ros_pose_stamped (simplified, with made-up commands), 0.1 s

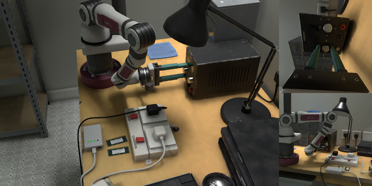R 137 309 74, -1 100 0, 0 0 -100, 36. Camera 1109 -11 774, -78 12 -62, 18 98 -4
pose: {position: {x: 0.1375, y: 0.3087, z: 0.0745}, orientation: {x: -0.707, y: -0.002, z: 0.003, w: 0.707}}
gripper: {position: 0.0359}

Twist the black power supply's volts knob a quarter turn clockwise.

pose: {position: {x: 0.1375, y: 0.3088, z: 0.0746}, orientation: {x: -0.707, y: -0.003, z: 0.003, w: 0.707}}
